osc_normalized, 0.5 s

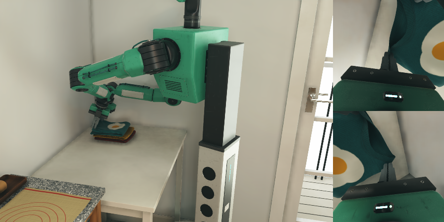R 713 -85 866, 34 8 -94, 92 20 34, 2. L 655 37 867, 28 21 -94, -76 -55 -35, 3. Base. Camera -705 1300 1586, 53 -78 -32, -82 -57 3

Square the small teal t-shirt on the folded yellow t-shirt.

[0.018, 0.008, -0.068, -0.087, 0.420, -0.001, 0.93, 0.014, 0.009, -0.067, -0.254, 0.345, -0.001, 0.92, 0.000, 0.000, 0.000]
